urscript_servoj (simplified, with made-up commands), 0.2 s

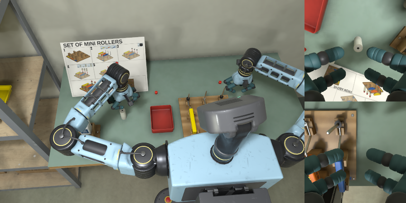R joints 93 54 -92 105 -88 90 -39, 468 -221 987, 0 0 -100, 0 -100 0, 28, tips 19 -22 109, 19 22 109, -19 22 109, -19 -22 109. L joints 88 77 -80 118 93 -97 -22, 411 315 1019, 1 -1 -100, -44 90 -1, 28, tips 19 22 109, 19 -22 109, -19 -22 109, -19 22 109. Torso joints 708. Base. Camera -213 211 1992, 54 -2 -84, -7 -100 -2
right: servoj([1.6295, 0.9444, -1.6035, 1.8396, -1.5322, 1.5723, -0.6793])
right: rq_move(191)
right: set_thumb([0.019, -0.022, 0.109])
right: set_index([0.019, 0.022, 0.109])
right: set_middle([-0.019, 0.022, 0.109])
right: set_ring([-0.019, -0.022, 0.109])
left: servoj([1.5412, 1.3356, -1.3955, 2.0587, 1.6315, -1.6865, -0.3832])
left: rq_move(191)
left: set_thumb([0.019, 0.022, 0.109])
left: set_index([0.019, -0.022, 0.109])
left: set_middle([-0.019, -0.022, 0.109])
left: set_ring([-0.019, 0.022, 0.109])
set_torso([0.708])
set_base([0.000, 0.000, 0.0000])

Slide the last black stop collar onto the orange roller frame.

right: servoj([1.6296, 0.9433, -1.6039, 1.8387, -1.5332, 1.5727, -0.6792])
right: set_middle([-0.019, 0.022, 0.108])
right: set_ring([-0.019, -0.021, 0.109])
left: servoj([1.5307, 1.5692, -1.3668, 2.0576, 1.6526, -1.7115, -0.5534])
left: set_thumb([0.019, 0.023, 0.109])
left: set_middle([-0.019, -0.022, 0.108])
left: set_ring([-0.019, 0.022, 0.108])
set_base([0.000, 0.000, 0.0001])
